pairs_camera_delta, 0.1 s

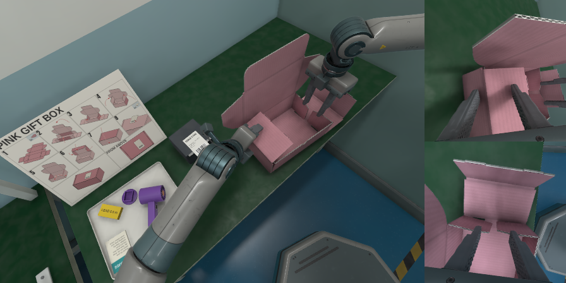R 352 -121 700, 11 47 88, 55 71 -44, 53. L 132 -20 664, 48 -26 84, 49 -71 -50, 60. Base. Camera 1441, -12 -48 -87

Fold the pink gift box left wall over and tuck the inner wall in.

R: position x=+3 y=+3 z=+7 rotation rx=-0.4 ry=+0.4 rz=-0.1 grip=+1 | L: position x=+6 y=-6 z=+5 rotation rx=-2.5 ry=-11.4 rz=+1.9 grip=-1 | base forward=+0 left=+0 turn_left=+0.0
